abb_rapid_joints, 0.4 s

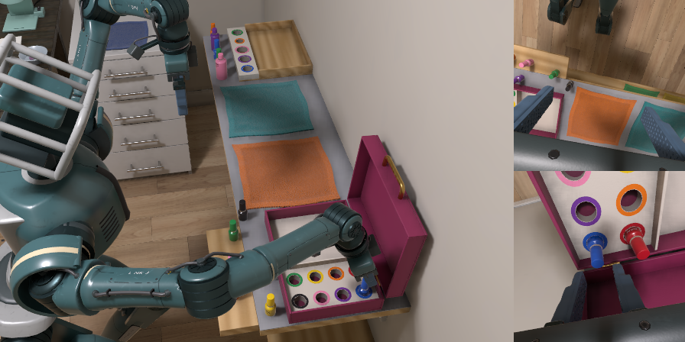R joints 111 25 -121 60 -74 62 -149, 674 -221 895, 38 0 -92, 0 100 0, 34. L joints 158 35 -112 96 -35 105 -122, 317 154 1155, 0 0 -100, 0 100 0, 110. Torso joints 250. Base. Camera 318 -872 1910, 12 70 -70, 99 -17 -1
T_ROB_R: MoveAbsJ [111.3,25.2,-121.0,60.3,-73.9,62.3,-148.7], vmax, fine, tool0;
T_ROB_R: g_MoveTo 34.3;
T_ROB_L: MoveAbsJ [157.8,34.7,-111.9,96.1,-34.6,105.3,-121.7], vmax, fine, tool0;
T_ROB_L: g_MoveTo 110.0;
Set_torso [250.0];
Set_base [0.0,0.0,0.0];

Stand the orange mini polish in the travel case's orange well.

T_ROB_R: MoveAbsJ [121.8,32.5,-124.4,81.8,-76.5,62.5,-136.5], vmax, fine, tool0;
T_ROB_L: MoveAbsJ [157.7,34.7,-111.9,96.1,-34.6,105.3,-121.7], vmax, fine, tool0;
Set_base [-0.1,0.0,0.0];
